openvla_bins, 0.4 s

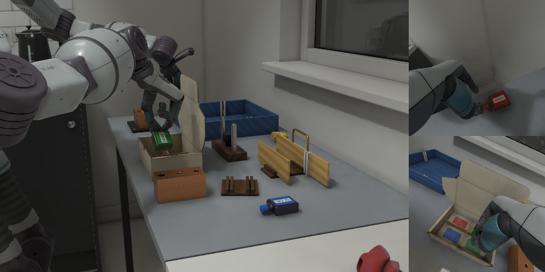R -121 -25 1255, -16 90 41, 94 0 35, 2, tips 21 42 152, 24 73 154, 9 56 79. L -100 -166 1938, 28 90 35, 26 27 -92, 16, tips 22 -32 153, 23 -84 155, 9 -54 93. Base. Camera 440, -3 -96 -27

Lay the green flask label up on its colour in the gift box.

128 142 133 118 134 127 0 128 128 128 128 128 128 128 128 128 128 128 128 128 128 128 36 128 128 128 128 128 128 128 128 128 128 128 128
